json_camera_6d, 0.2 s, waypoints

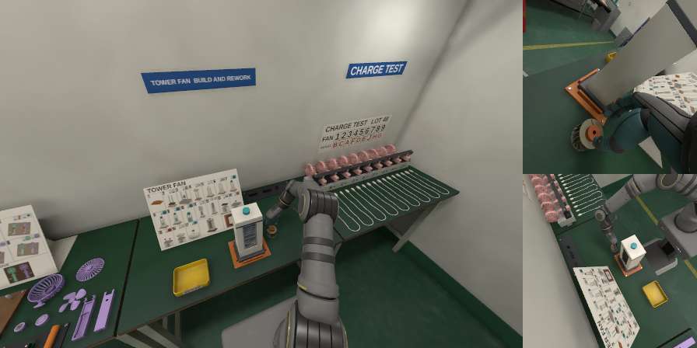R 51 244 841, 0 80 60, -94 21 -28, 35, tips 13 16 104, 20 63 105, 5 63 105. Base. Camera 776, 0 -80 -60
{"arm": {"position": [0.051, 0.244, 0.841], "rotation": [0.351, 0.564, -0.748, -0.936, 0.208, -0.282], "gripper": 0.035, "thumb": [0.013, 0.016, 0.104], "index": [0.020, 0.063, 0.105], "middle": [0.005, 0.063, 0.105]}, "base": [0.000, 0.000, 0.000]}

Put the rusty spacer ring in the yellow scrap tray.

{"arm": {"position": [0.050, 0.259, 0.851], "rotation": [0.350, 0.564, -0.748, -0.937, 0.208, -0.282], "gripper": 0.036, "thumb": [0.013, 0.016, 0.104], "index": [0.020, 0.063, 0.105], "middle": [0.006, 0.064, 0.105]}, "base": [0.000, 0.000, 0.000]}
